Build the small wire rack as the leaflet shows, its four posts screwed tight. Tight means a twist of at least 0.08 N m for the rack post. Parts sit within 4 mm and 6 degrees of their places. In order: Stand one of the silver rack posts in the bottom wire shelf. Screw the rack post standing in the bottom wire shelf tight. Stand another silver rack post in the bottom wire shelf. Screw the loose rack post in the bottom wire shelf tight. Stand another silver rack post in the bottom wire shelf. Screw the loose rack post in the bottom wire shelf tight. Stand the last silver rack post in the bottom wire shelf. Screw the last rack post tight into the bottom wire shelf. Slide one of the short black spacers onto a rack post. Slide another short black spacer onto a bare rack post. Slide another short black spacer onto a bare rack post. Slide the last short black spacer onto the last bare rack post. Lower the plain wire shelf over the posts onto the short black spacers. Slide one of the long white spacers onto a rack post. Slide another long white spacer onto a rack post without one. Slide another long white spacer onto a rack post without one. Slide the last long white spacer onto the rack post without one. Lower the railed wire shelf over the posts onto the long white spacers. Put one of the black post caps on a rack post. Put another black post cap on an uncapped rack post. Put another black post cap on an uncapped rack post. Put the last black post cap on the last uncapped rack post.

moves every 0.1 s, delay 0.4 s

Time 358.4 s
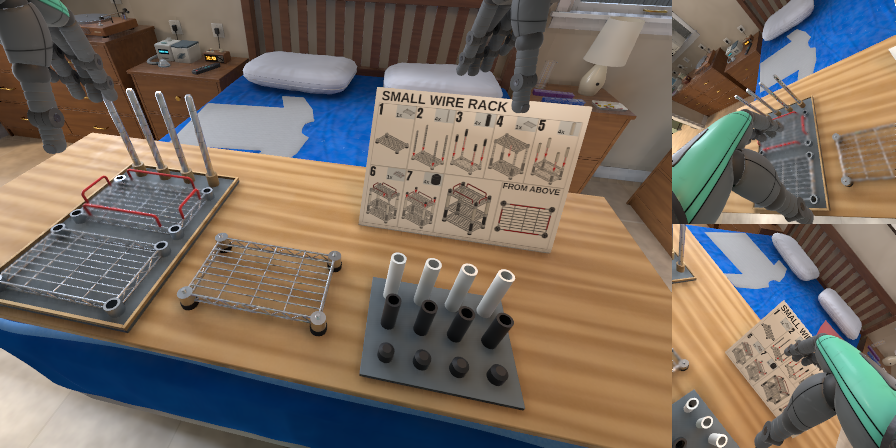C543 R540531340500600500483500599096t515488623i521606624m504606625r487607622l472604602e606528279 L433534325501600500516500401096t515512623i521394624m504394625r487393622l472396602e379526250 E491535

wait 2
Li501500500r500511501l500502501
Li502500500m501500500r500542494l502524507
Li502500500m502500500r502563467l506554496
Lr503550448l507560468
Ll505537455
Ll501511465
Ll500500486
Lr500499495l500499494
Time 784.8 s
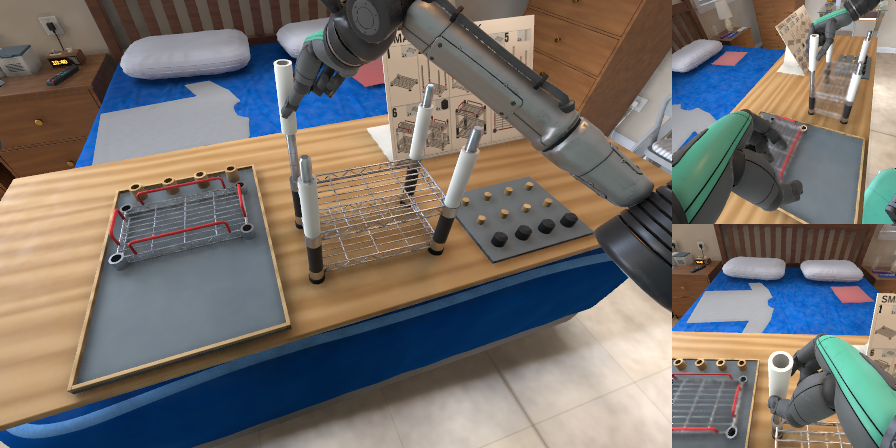C547 R477558361445583501500499600010t516528624i515563626m506544565r490542558l478541552e567551287 L396546317542588476450501414027t515483624i515424625m507456574r490460566l479460559e372555244 E506539

R501520499t500506499i501493498r500501500
R501510499t500502500i500498500r500501500
Rt500499500i500501500r500499500
Rt500498500i500501500r500499500
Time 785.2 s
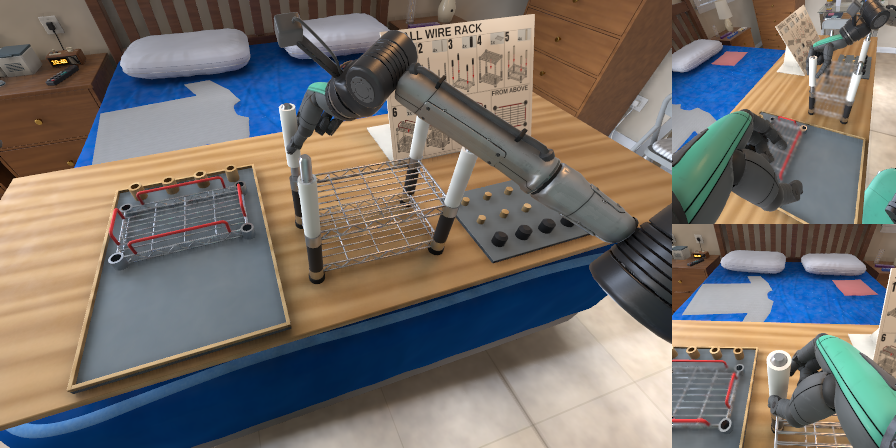C547 R477574360444583501500499600010t516529624i515563626m506544565r490542558l478541552e569558284 L396545317542588476450501414027t515483624i515424625m507456574r490460566l479460559e372555244 E506539

R500499500t500498500i500501500
Rt500498500i500502500
Rt500495500i500506500m500500502r500500501l500500501
Ri500507499m500501503r500500502
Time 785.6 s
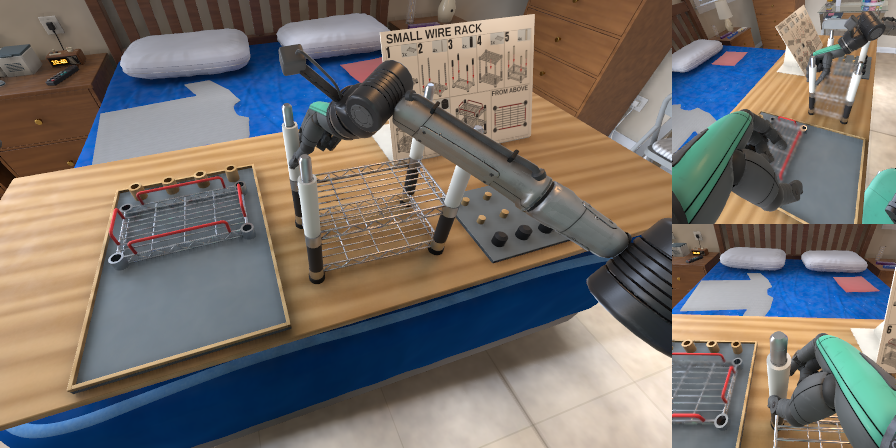C547 R477579360444583501500499600012t516528625i515565627m506544565r490542558l478541552e569561283 L396545317542588477450501414027t515483624i515424625m507456574r490460566l479460559e372555244 E506539

Rt500497500i500504499m500501504r500499506l501497503
Rt499499499m500500506l501497504
Rt499500500r500500504
Rm500500502r500500502
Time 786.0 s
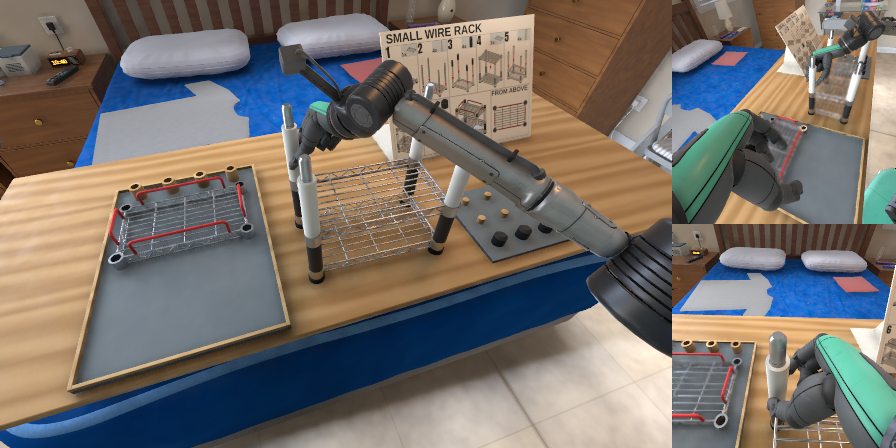C547 R477579360444583501500499600016t516525625i515568626m506544565r490541558l478541553e569561283 L396545317542588476450501414027t515483624i515424625m507456574r490460566l479460559e372555244 E506539

Rm500500502r500500502l500500501
Rr500500502l500500501
Rm500499502
R502499500t500497500i500502500l501501501 L500501501
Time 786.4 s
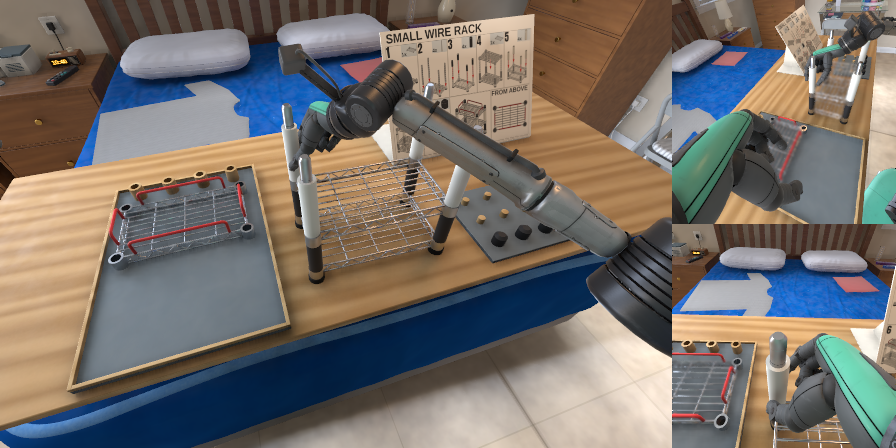C547 R477579360444583501500499600021t515522624i515572625m506545572r490540564l479538557e569561283 L396545317542588476450501414027t515483624i515424625m507456574r490460566l479460559e372555244 E506539

R510496499t500495500i500504500 L499507506501500502500
R520491498l500501501 L497515514501500503500
R526480494500502500500 L495526523502499504500
R526467489500503499500l500500501 L493534530503499505500
R518456481499505498500 L491540534504499507500
R507450475499506498500e509477504 L490542536504499507500
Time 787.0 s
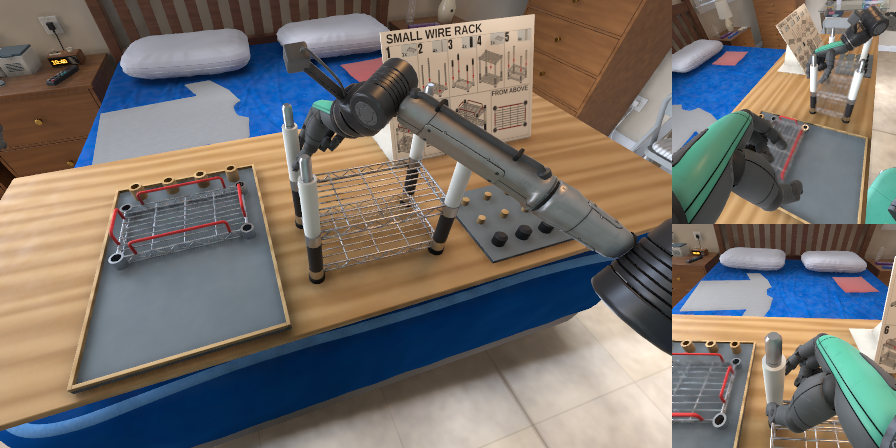C547 R480578360444583501500499600025t515519625i515575625m506544574r490540566l479539559e570561283 L395547319541588477450501414027t515483624i515424625m507456574r490460566l479460559e372555244 E506539

R490452472499508498500 L490543537504499507500
R474460472499509497500 L490543538505499507500
R457475475498508497500 L490544538505499508500
R447490479499508497500 L490544539505498508500
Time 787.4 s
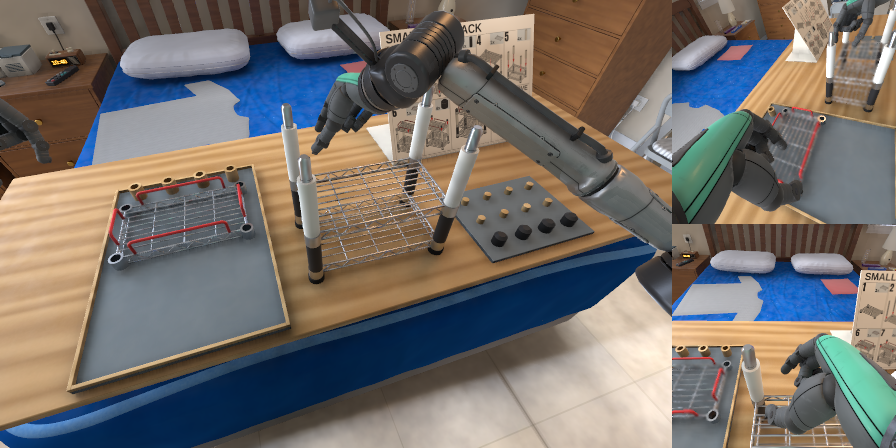C547 R488565355446584503505499600027t515517625i515576625m506544574r490540566l479539560e578557281 L392561331534592480451500413027t515483624i515424625m507456574r490460566l479460559e372554246 E506539

R444507485499508497500e452490512 L490544539504498507500
R448519489499509497500e453494508 L490543538504499507500
R460534496499509498500e462504503 L491541536504499507500
R473547503499508498500e472513498 L493537532504499507500
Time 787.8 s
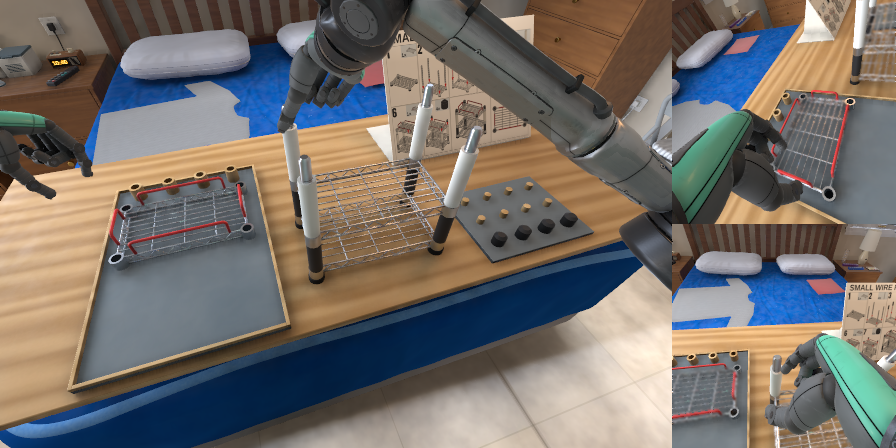C547 R477551345449586508517500599027t515517625i515576625m506544574r490540566l479539560e571549287 L388579347525596486451500413027t515483624i515424625m507456574r490460566l479460559e375555253 E506539

R485555509500508498500e484512497 L495528525503499505500
R492556511500507498500e491501499 L497519517503499504500
R496557511500507498500e494493502 L498510509
R497555512499507498500e489496501
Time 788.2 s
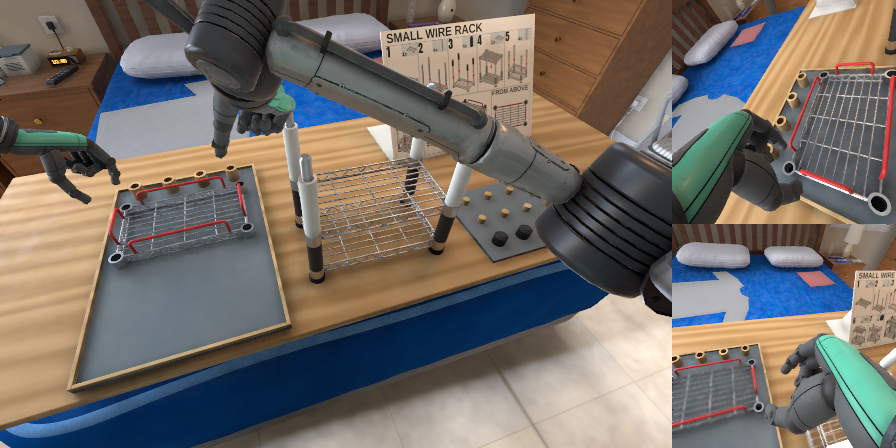C547 R458561341454588513529501596027t515517625i515576625m506544574r490540566l479539560e553546290 L384596362517598490453499412027t515483624i515424625m507456574r490460566l479460559e383560265 E506539

R498553511499507498500e485507498
R498548511500506498500e483519494
R498538508500504499500e485520493
R498526505500503499500
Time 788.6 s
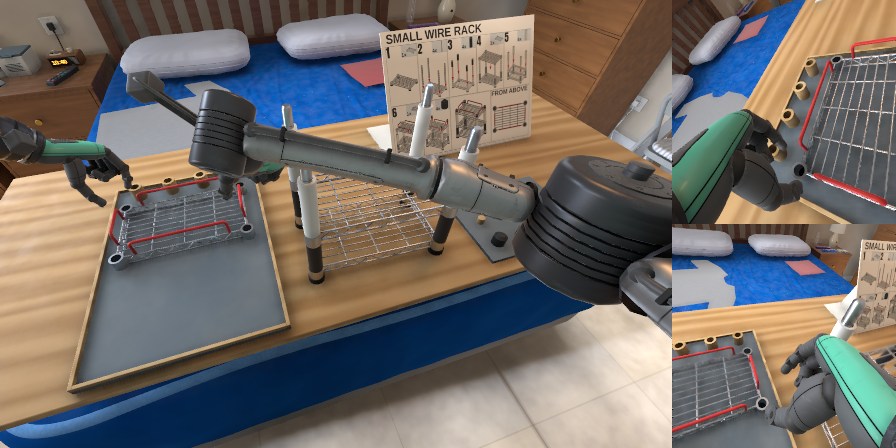C547 R455584346459589517539500592027t515517625i515576625m506544574r490540566l479539560e547548290 L382603368512599493454500411027t515483624i515424625m507456574r490460566l479460559e388561272 E506539

R499512502
hold
R501500500
L501500500
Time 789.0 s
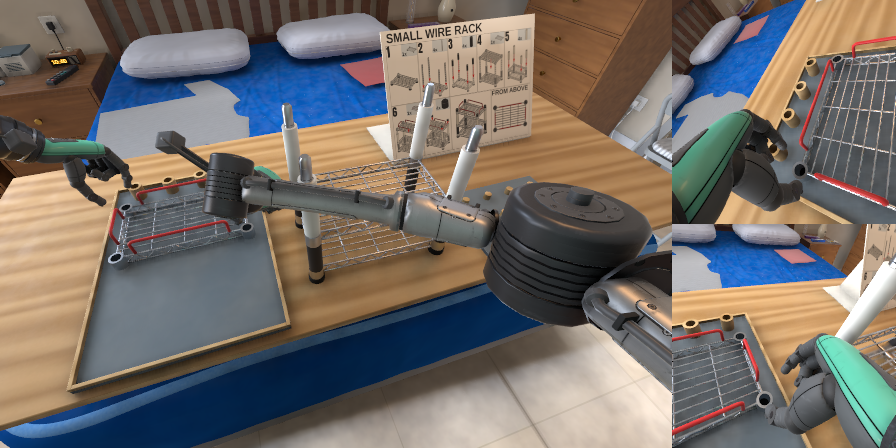C547 R454603350462590519545500589027t515517625i515576625m506544574r490540566l479539560e541553288 L383603368512599494454500411027t515483624i515424625m507456574r490460566l479460559e388561272 E506539

hold
hold
R497507500500501500500t500501500 L501507499500501500500t500497500i500501500
R494515500 L502515499500502500500t500492499i500507499m500500499r500500499l500500499
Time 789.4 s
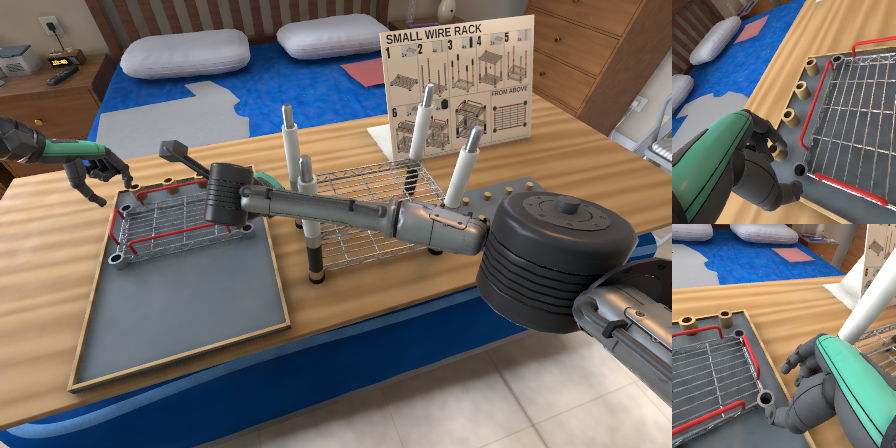C547 R454605351462591520546500589027t515517625i515576625m506544574r490540566l479539560e540555287 L383603368512599494454500411027t515483624i515424625m507456574r490460566l479460559e388561272 E506539

R490523501499502500500 L503524499500502500500t500497500i500502500m499500500r499500500l500501500
R489526502 L503526500t500502500i500499500r500500501
R491524502 L502523499500501500500i500496501l500500501
R494518502 L502516499
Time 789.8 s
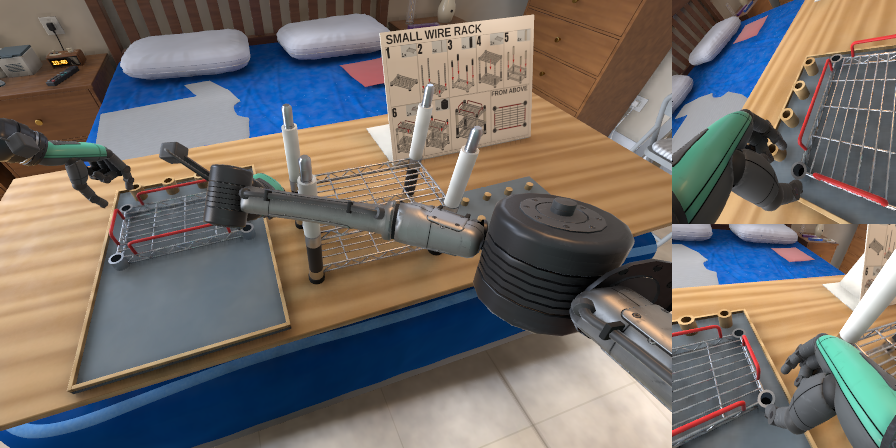C547 R453607351463591520547500588027t515518625i515576625m506544574r490540566l479539560e539555287 L383605368512599493453500412025t515481624i515425625m507456574r490460566l479460559e388562272 E506539

R497509501 L501508499
L501503499
hold
Rt500503500i500497500 Lt500497500i499503500
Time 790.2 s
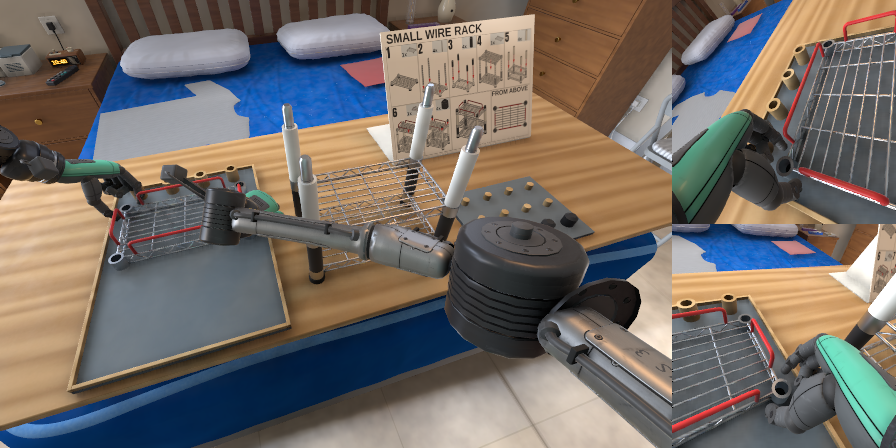C547 R449616352463591520548501588027t515518625i515576625m506544574r490540566l479539560e532559284 L384615368512599493451500413025t515481624i516425625m506456574r490460566l478461560e390565272 E506539

Rt500505500i500495500 Lt500495500i499505500
Ri500495500 Li500505500
Rt500505500i500495500 Lt500496500i500506500
Rt499505500i499495500 Lt500497500i500506500
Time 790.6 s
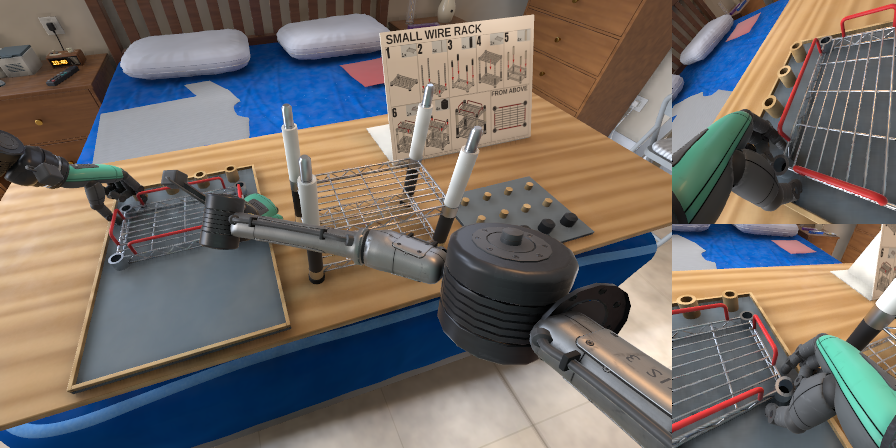C547 R449618352463591520548500588026t515519625i515576625m506544574r490540566l479539560e530560283 L384617368512599493451500413026t515481624i515424625m506456574r490460566l478461560e391565272 E506539

Rt499505500i499495500 Lt500497500i500506500
Rt499505500i500494500 Lt500497500i500506500
Rt500506500i501494500 Lt500497500i500502499
Rt499506500i500499500 Lt500497500
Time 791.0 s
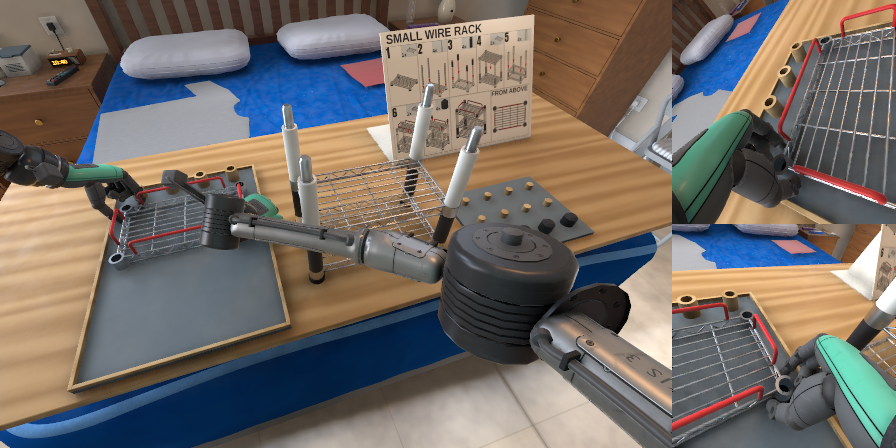C547 R449618352463591520548501588018t516524625i515570626m506544574r490540566l479539560e531560283 L384617368512599493451500413017t515476624i515430626m506456574r490460566l478461560e391565272 E506539

Rt500505498i501495498 Li500505499
Rt501512496i502487496m500500498r500500498l500501498 Lt500493498i501511498m500500498r500500498l501500498
Rt501517494i503480493m500500497r500500497l501500497 Lt501493498m501500497r500500497
Rt501511497i502488497m500500497r500500497l501501497 Lt501492498i502510498m500500497l501500497
Rt501509498i501491498m500500497r500500497l501501497 Lt501489497i502511497m500500497r500500497
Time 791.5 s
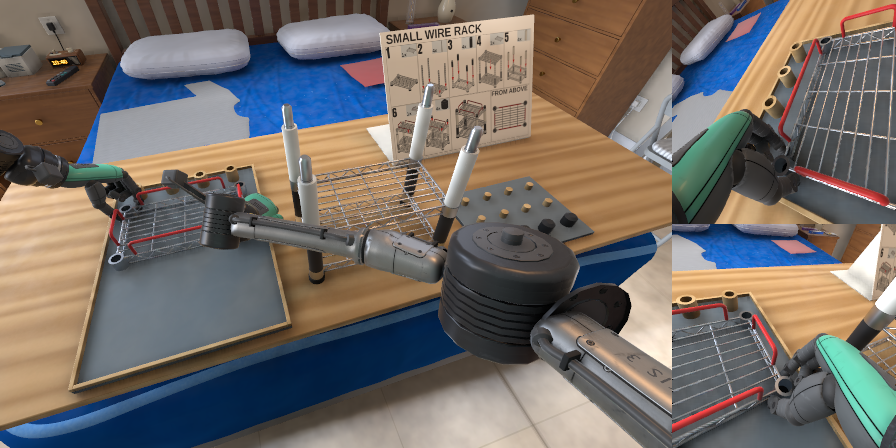C547 R449618352463591520548501588011t516528625i515565626m506544574r490540566l479539560e531560283 L384617368512599493451500413013t515473624i515434625m506456574r490460566l478461560e391565272 E506539

Rm500500497r500500497 Lt500491498i501508498m500500497r500500497l501500497
Rm500500497r500500497l500500498 Lt500489497i501510497m500500497r500500497
Rm500500497r500500497l500500498 Lt500488497i502512496m500500497r500500497l500500498
R500498500 L500498500t500484496i502515495m500500497r500500497l500500498
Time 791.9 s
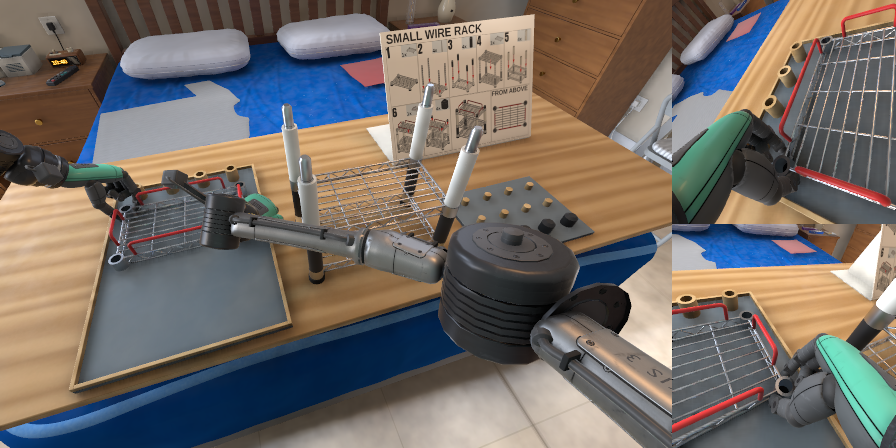C547 R449618352463591520548501588009t515529624i515563625m506544571r490540563l479539557e531560283 L384617368512599493451500413010t516473624i515437625m506456571r490460564l479461558e391565272 E506539

R500489500m500500497r500501497l500501498 L500489500t501483495i503517494m500500497l500500498
R501477500e504488506 L501477500t500481494i503518493m500500497r499499498l500499498
R503462499t502510497i502490497m500500497l500501498e509482509 L504461500
R506450498500501500500t502512496i502488496m500501498r500501499e512479510 L506450499m500499498l500499499
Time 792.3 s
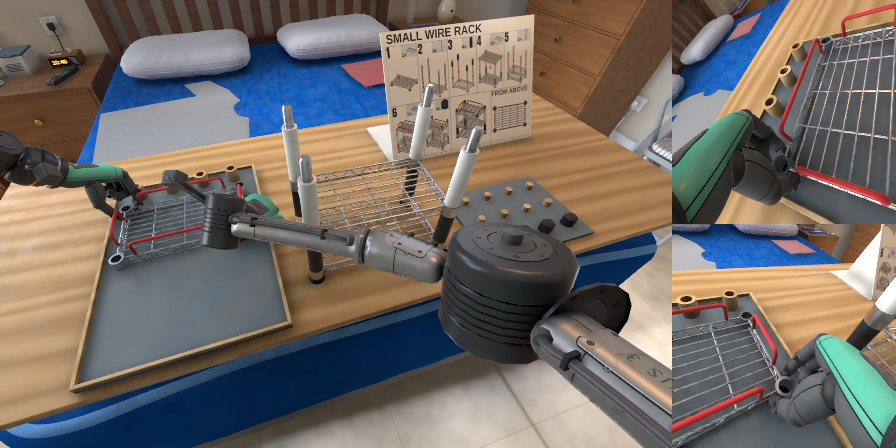C547 R449618352463591520548500588010t515529624i515564626m507544568r490540560l479540554e531560283 L384617368512599493451500413010t516472624i515438625m506456567r491460560l480461555e391565272 E506539

R508443498t502514496i502486496e514478510 L509443499r500499499l500499499
R509441499t502516495i502485495r499501499e514474510 L510441499
R510440499t503518494i503483494r499501499e513466510 L511441499500501500500
R510439499t503520494i503481493e512457508 L511441500r500499499l500499499
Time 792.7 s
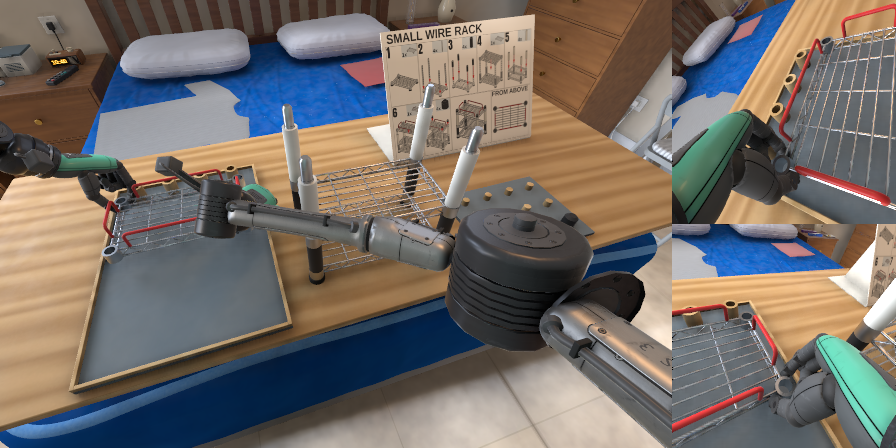C547 R449610352463591520548500588010t515529624i515564626m507544564r490541557l478541552e533556285 L385609368512599493451500413009t516471624i515438625m506456564r490460558l479460552e389563271 E506539

R510438498r500501499e512454505 L511440500
R510439498500501500500e510452502 L511440499
R511439498e509452499 L511441499r499498500
R513440498e511454496 L514442499
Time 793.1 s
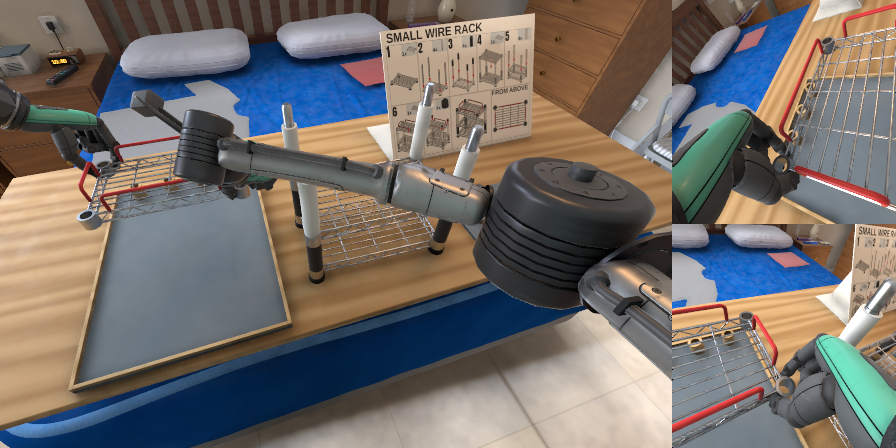C547 R453587351463591520549500587009t515529624i515563625m507545563r490542556l478541551e538545289 L388585367512599493451500413010t516471624i515438625m506455563r490459557l478459551e386557272 E506539

R524446497e521465496 L525448498
R536457496 L537459497
R549474496500500501500 L550474496500501500500
R557489496 L557489496
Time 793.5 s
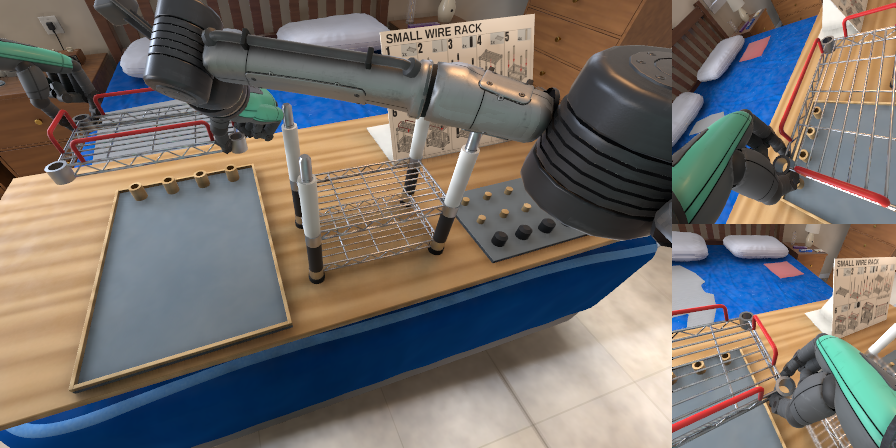C547 R457563351464591521550500587009t515530624i515563625m507545563r490543556l478541551e543527290 L392562367512599493451500413009t516471624i515438625m506455563r490458556l478458551e387549277 E506539

R560499496 L561499496
R560501496 L561501496
R560502495 L560501495
R560502494 L560501494
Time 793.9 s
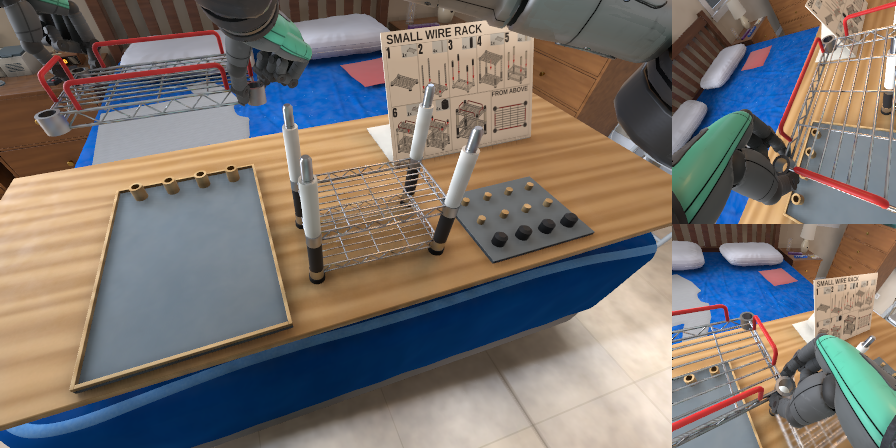C547 R470546350464591521550500587009t515530624i515563625m507545563r490543556l478541551e555517289 L406545366512599493450500413009t515471624i515438625m506455563r489457556l478458551e391544281 E506539

R560502495 L560501494
R560502495e547506472 L560501494
R560502495t504519494 L560501495e520502513
R560502495 L559501495
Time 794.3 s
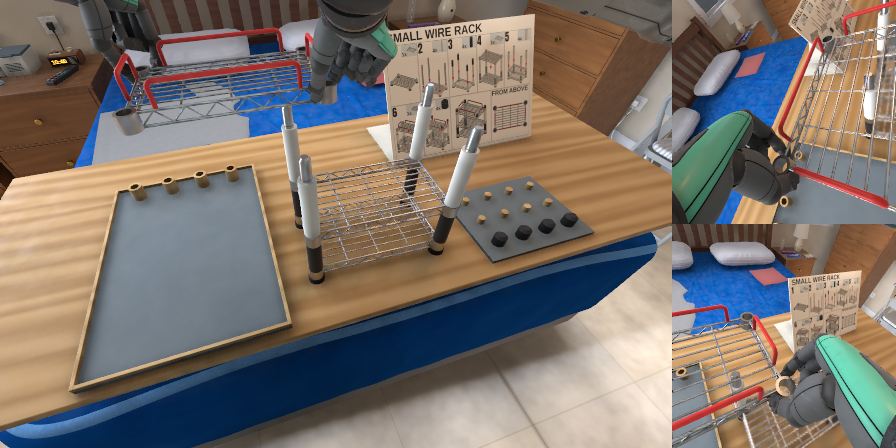C547 R494546348463590521550500587009t515530624i515563625m507545563r490543556l478541551e578521285 L430545365511599493450500413009t515471624i515438625m506455563r489457556l478458551e395549284 E506539

R557502495 L556501495
R551502496 L551501496
R540501497 L539501497500500499500
R527501498 L526500497
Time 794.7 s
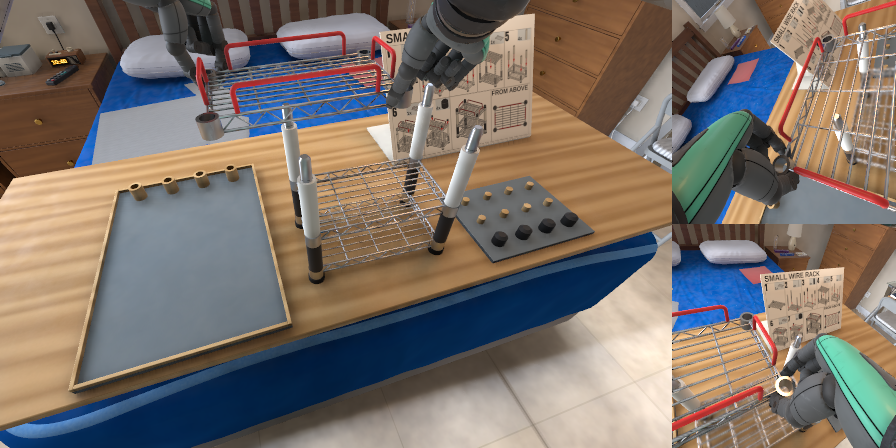C547 R518546346463591521550500587009t515530624i515563625m507545563r490543556l478541551e597524273 L454545362511599493450499413009t515471624i515438625m506455563r489457556l478458551e403551289 E506539

R513500499 L512499498
R504500499
L499499500
hold
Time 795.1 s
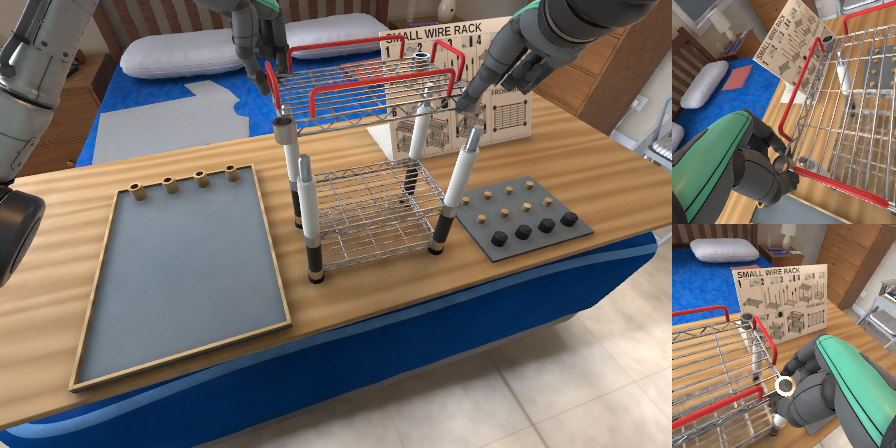C547 R539547344463590521550500587009t515530624i515563625m507545563r490543556l478541551e609527261 L475546361511599493450499413009t515471624i515438625m506455563r489457556l478458551e412551294 E506539

R500501500500501500500 L500500500
R500508498501502500500 L500506500501502500500
R499515497502502500500 L500513500502502501500
R499517497e504504495 L500515500
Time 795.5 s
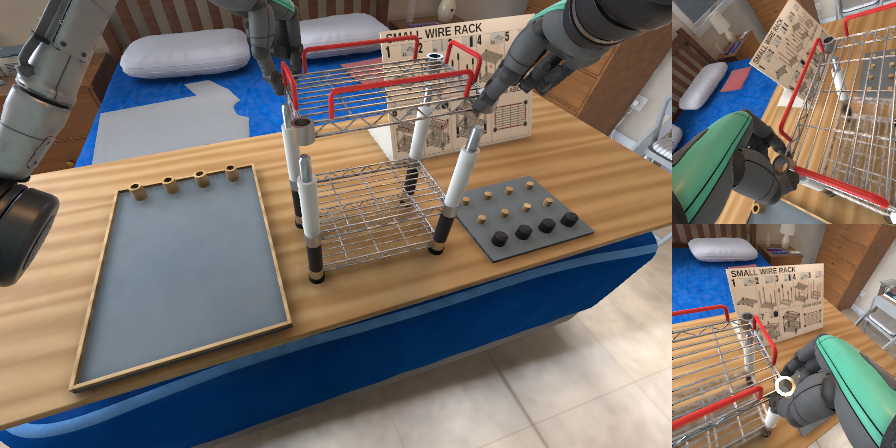C547 R542547344463591521549500587009t515530624i515563625m507545563r490543556l478541551e611528259 L478546361512599493450500413009t515471624i515438625m506455563r489457556l478458551e414551295 E506539

R500514498e503502496 L500513499501501500500
R501511499 L500510499
R500509500 L500509499
R500505500
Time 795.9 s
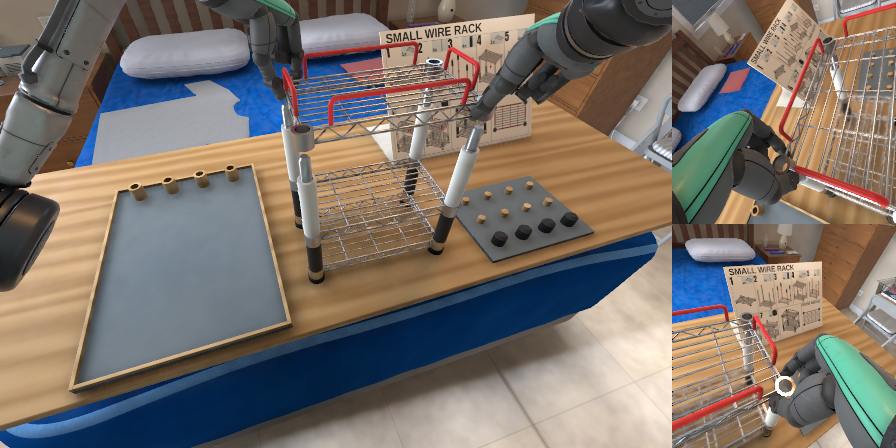C547 R542551343463590522551499586009t515530624i515563625m507545563r490543556l478541551e611529258 L478549361511599494449500414009t515471624i515438625m506455563r489457556l478458551e413553294 E506539

hold
R500499499
hold
R500500499 L500500500
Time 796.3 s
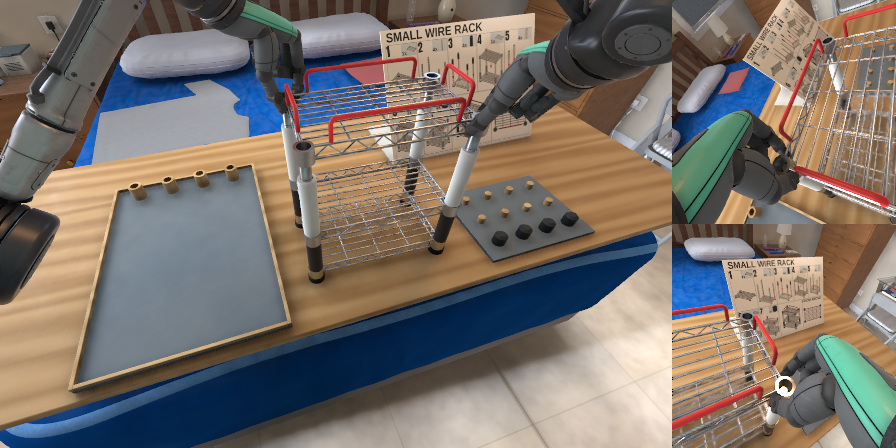C547 R542556343463590523551499586009t515530624i515563625m507545563r490543556l478541551e612530257 L478554361511599494448501414009t515471624i515438625m506455563r489457556l478458551e412555293 E506539

R500505500 L500505499
R500510499t505519494 L500511499
R500513499 L500513499
R500512499t504515496i502486496 L500512499t500486496i502514496
R500507499t501505499i501495499 Lt500495499i501505499
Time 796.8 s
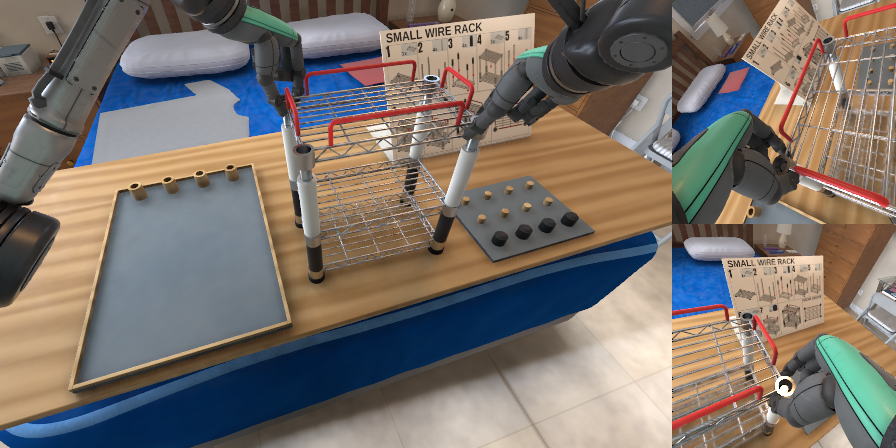C547 R542557343463590523551499586009t515530624i515563625m507545563r490543556l478541551e612531257 L478555361511599494448501414009t515471624i515438625m506455563r489457556l478458551e412556293 E506539

Rt500499500i500501500 L500502499t500501500i500499500
R500500500t500499500i500501500 Lt500501500
R500500500t500498500i500501500 Lt500502500i500499500
Rt500498500i500502500 Lt500502500i500498500
